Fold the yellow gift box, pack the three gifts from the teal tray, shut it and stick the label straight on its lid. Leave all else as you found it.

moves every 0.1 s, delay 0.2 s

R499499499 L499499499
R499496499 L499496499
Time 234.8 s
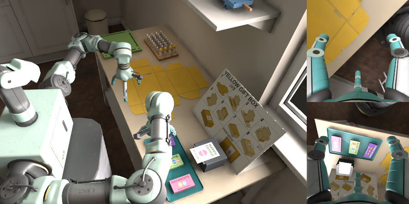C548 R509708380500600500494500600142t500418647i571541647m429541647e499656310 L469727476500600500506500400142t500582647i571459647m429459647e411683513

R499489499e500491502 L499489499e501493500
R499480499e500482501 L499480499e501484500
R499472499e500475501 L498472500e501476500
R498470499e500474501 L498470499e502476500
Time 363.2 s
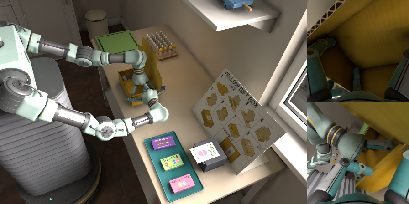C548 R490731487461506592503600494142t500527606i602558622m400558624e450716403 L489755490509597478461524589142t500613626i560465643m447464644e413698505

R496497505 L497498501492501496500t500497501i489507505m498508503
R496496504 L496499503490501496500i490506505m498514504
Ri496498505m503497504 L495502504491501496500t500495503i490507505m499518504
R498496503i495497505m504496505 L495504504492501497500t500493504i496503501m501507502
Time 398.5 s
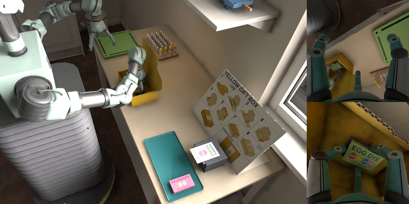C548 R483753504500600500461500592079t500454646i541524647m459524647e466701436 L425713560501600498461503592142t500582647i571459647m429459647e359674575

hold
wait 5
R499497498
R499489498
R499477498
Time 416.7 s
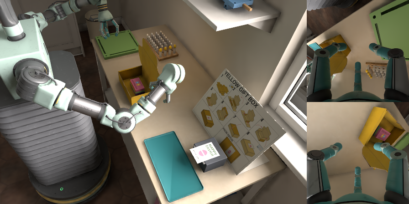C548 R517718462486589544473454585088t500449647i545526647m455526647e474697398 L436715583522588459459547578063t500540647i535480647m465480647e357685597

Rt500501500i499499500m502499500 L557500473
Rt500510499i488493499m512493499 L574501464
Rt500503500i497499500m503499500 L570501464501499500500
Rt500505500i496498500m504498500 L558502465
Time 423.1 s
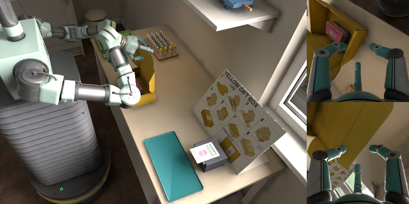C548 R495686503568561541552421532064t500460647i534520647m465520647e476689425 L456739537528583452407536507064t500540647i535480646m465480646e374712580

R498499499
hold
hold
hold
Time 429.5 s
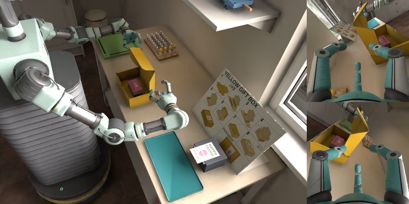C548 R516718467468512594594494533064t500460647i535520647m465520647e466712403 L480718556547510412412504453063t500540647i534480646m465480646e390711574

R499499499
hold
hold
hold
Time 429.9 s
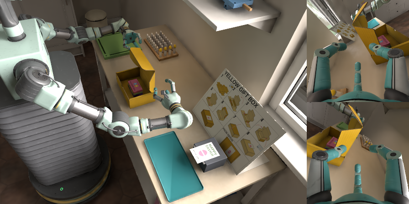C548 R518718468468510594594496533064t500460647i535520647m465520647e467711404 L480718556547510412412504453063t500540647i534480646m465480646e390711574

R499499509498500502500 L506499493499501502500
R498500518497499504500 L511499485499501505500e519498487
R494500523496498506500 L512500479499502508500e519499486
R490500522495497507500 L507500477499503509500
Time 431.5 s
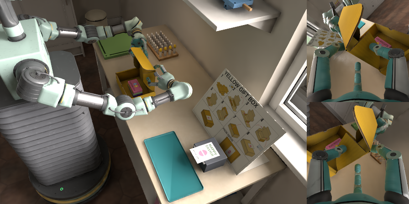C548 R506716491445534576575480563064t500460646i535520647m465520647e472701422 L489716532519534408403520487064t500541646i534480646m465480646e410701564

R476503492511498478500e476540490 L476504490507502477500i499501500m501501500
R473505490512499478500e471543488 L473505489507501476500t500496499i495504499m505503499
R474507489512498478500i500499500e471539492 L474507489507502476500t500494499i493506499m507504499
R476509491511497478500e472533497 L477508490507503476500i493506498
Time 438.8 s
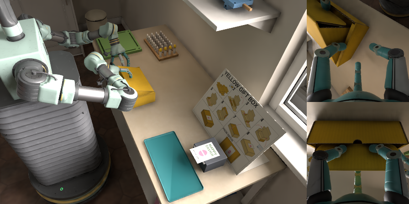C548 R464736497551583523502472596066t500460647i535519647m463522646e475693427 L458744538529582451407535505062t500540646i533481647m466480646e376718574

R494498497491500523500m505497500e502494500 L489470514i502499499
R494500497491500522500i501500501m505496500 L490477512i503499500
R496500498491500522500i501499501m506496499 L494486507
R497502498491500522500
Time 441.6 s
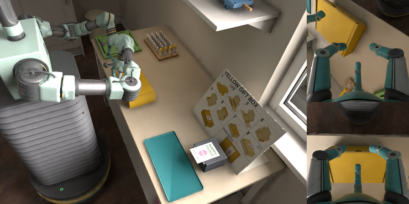C548 R460730494485599493510509599064t500460647i534520647m466520647e480681425 L455731542529583452406535505063t500540646i534481647m466480646e376710578

B501445499
R499499498 B501447499
B501456499
B500469499
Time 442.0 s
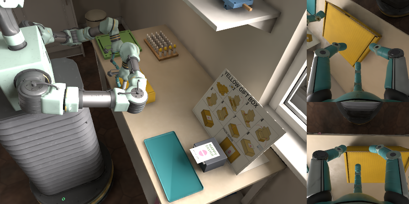C548 R470731472484599494510508599064t500460647i534520647m466520647e489681405 L464731520528583452406535506063t500540646i534481647m466480646e385710557

B500486500
hold
hold
hold
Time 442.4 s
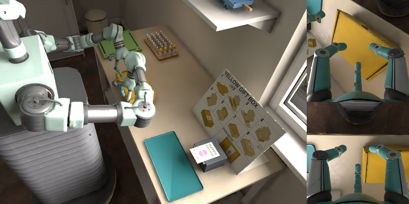C548 R474731462484599494510508599064t500460647i534520647m466520647e492681398 L469731510528583453406535506063t500540646i534481647m466480646e388710550

L501498496
hold
hold
hold
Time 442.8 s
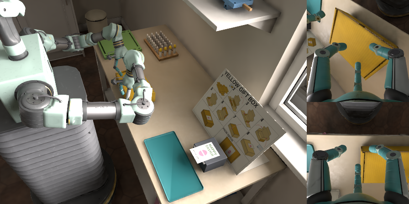C548 R474731463484599493510509599064t500460647i534520647m466520647e492681398 L468731512528583452406535505063t500540646i534481647m466480646e388710550

hold
hold
hold
hold
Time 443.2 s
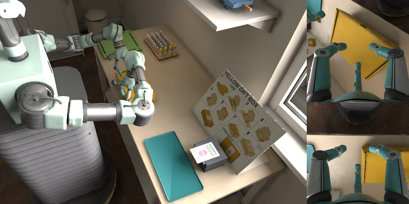C548 R474731463484599493510508599064t500460647i534520647m466520647e492681398 L468731512528583452406535505063t500540646i534481647m466480646e388710550

R508494489493487490500t500507500i494496500m506496500 Lt500494500i494503500m506503500
R517490481486475480500t500512500i490494500m511494500 Lt500488500i489506500m510506500
R523487475482467474500t500512500i489494500m511494500 Li489506500
R525489472482466473500t500513500i489494500m511494500 Lt500497499i495502498m504502499
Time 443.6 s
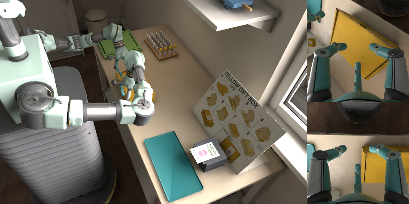C548 R476730461492599488502512599058t500463647i532519647m468519647e492676400 L469731511528583452406535505058t500537646i532482647m468482646e388710550

R526490469482467475500t500504498i495497498m505497498e502469505 Lt500487495i483510492m517510493
R527492466483469476500t500515494i482490492m518489492e503470497 Lt500498500i497502499m502501500
R528494464485472479500t500502499i498498499m502498499e503477490 Lt500488496i485509494m514508494
R529497463487475481500t500511496i487492494m513492494e504484482 Lt500504503i506497504m495497504
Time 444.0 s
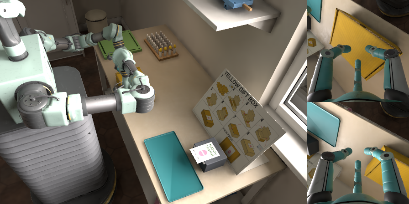C548 R487726451534590472470539587032t500476646i521512646m479512646e493663402 L468731512528583452406535505029t500525644i518489643m480489644e388710550

R531499460488477483500t500496503i505502504m495503504e505491473 Lt500496499i495503499m506503498
R533502457489479484500t500503499i495497498m506497498e506499464 L500498499501501500500t500505503i509495504m493496504
R537502453490481484500t500511495i486492492m515492492e505511449 L503496498502502500500
R539502450490482484500t500497502i505503502m495503502e502526436 L506494497504503501500
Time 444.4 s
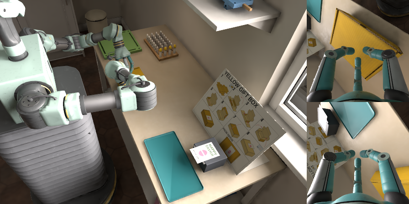C548 R500725437564573475457561567015t500483644i513507644m487507644e495658393 L468731512528583452406535506024t500522645i516491644m483490644e388710550

R540504447491483484500e496535425 L508494496505504502500
R540504447491484484500i511507506 L510492495506505502500
R538503449491485484500 L512491495508506502500
R537502451491485484500m498501501 L513489495509507502500
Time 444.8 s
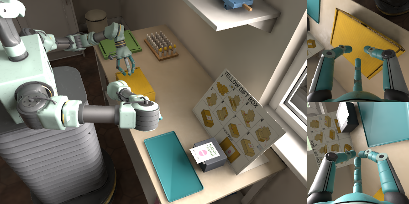C548 R516726420581556485457576549019t500481646i515508645m485508645e495668367 L471730511525586455406533511035t500526646i522487646m478487646e394707550

R536503453491484485500e480500441 L516488495510508502500
R535504454491483485500e476499440 L518487494512509503500
R533504456491482486500e472501443 L521486493514511503500
R529504458490481487500e471500449 L523484492515512504500
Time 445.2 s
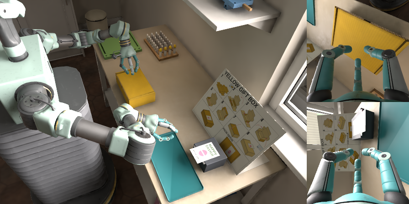C548 R531727402592538496465588532026t500479647i518510646m482510646e489670343 L476726510518591463407528523035t500526647i522487646m478487647e405700549

R523504464489481489500e472501457 L525482492516513504500
R516505472489480491500e473502463 L527481492517513504500
R509509479488480493500e475502468 L528481492518514504500
R504513483487479495500e478504475 L528480491518514504500
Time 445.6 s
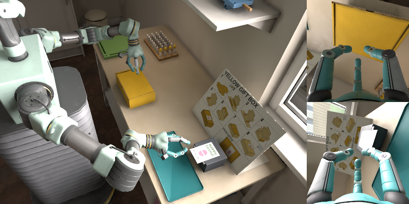C548 R542730388596524514474596513026t500479647i518510646m482510646e478670325 L485721508508598479411516542035t500526647i522487646m478487647e422688543

R500514488489483497500e484504483 L522483493515512503500
R498508494494490498500 L512490496
R498501500498496499500
L499499501500500500500
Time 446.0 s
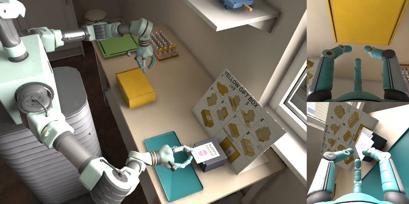C548 R544735382592521533480598494026t500479647i518510646m482510646e472672317 L495715505500600499419501558035t500526647i522487646m478487647e434677534

hold
hold
hold
R501509497500499500500
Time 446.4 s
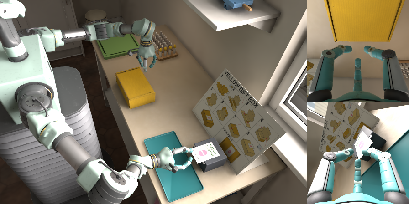C548 R544735383591521534480598492026t500479647i518510646m482510646e472672317 L495715506500600500419500559035t500526647i522487646m478487647e434677533

R504519495e501516505
R507521496
R510516500
R513507504 L498499501
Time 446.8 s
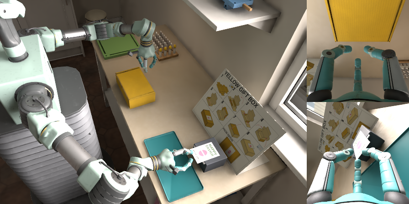C548 R545739381591521535480598492026t500479647i518510646m482510646e472675318 L496715505500600500419500559035t500526647i522487646m478487647e434677533

R513502506
R512499505
R509498504
R505498502
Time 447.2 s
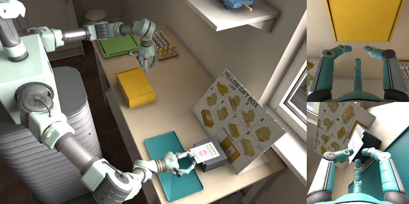C548 R550743383591521535480598492026t500479647i518510646m482510646e474677321 L495715505500600500419500559035t500526647i522487646m478487647e434677534

hold
hold
hold
hold
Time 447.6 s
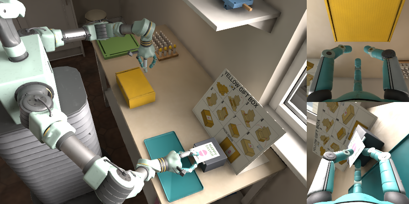C548 R552743383591521535480598492026t500479647i518510646m482510646e475677322 L495715505500600500419500559035t500526647i522487646m478487647e434677534

hold
R498498501
R498498502
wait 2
Rt500505500i496498500m504498500
hold
Rt500505500m504498500
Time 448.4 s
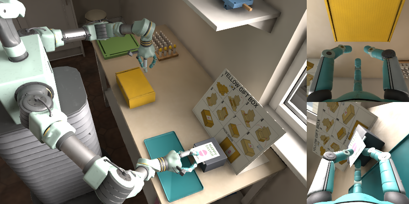C548 R552743384591521535480598492026t500479647i518510646m482510646e475678322 L495715505500600500419500559035t500526647i522487646m478487647e434677534

Rt500505500i496498500m504498500
Rt500505500i496498500m504498500
Rt500505500i496498500m504498500
Rt500505500i496498500m504497500
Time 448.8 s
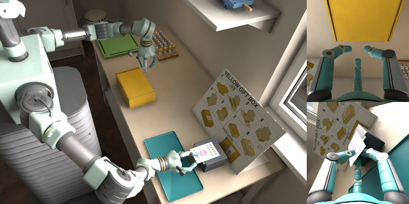C548 R552743384591521535480598492014t500486647i513508646m486508647e475678322 L495715505500600500419500559035t500526647i522487646m478487647e434677534

Rt500505500i496498500m504497500
R499498500t500500499i496498500m504497500
Rt500499499i496497500m505497500
R497498499i496497500m505497500
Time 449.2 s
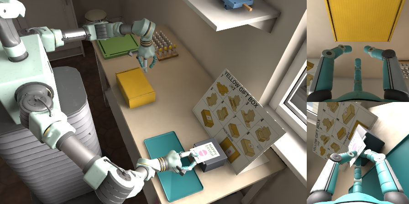C548 R552743384591521535480598492005t500490647i509505647m491505647e475677322 L495715505500600500419500559035t500526647i522487646m478487647e434677534

R494498498t500502499i499499499m502499498
R490497497t500508497i493496495m508496494
R486496496t500513494i487493490m514493490
R488491497501500498500t500515492i483491488m517491488
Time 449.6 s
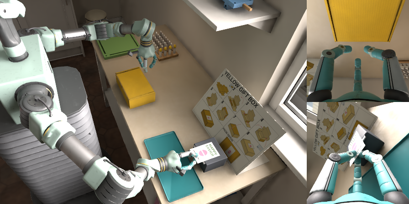C548 R551743383591521535480598492002t500489647i507504647m493503647e474677321 L496715505500600500419500559035t500526647i522487646m478487647e434677534

R493485499502500495500
R500476501503500492500t500509495i485493490m515493490
R503470502504500489500t500510495i484492490m516492490e500497499
R503473503503500489500t500501502i498500501m502500501
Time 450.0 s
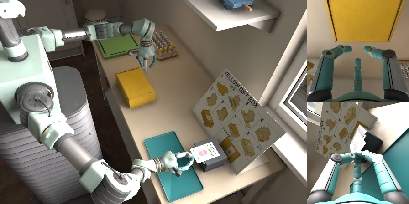C548 R548739382592517535484598494000t500494644i506502645m495502645e472677318 L495715505500600500419500559035t500526647i522487646m478487647e434677534

R501484502
Rt500503501
Rt500506497i491495495m509495495
Rt500505497i493496496m507496496
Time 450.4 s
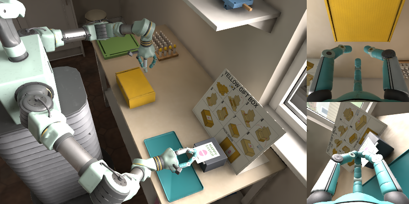C548 R549731383593506536494600498000t500493647i507504647m493504648e472676318 L495715505500600500419500559035t500526647i522487646m478487647e434677534

R498498500t500504497
R494499499500500501500t500498499i499500498m501499498
R491501498499500503500t500491500i507504499m493504499
R490503497499500504500t500487500i511507500m489507500
R492504498498499504500m489506500
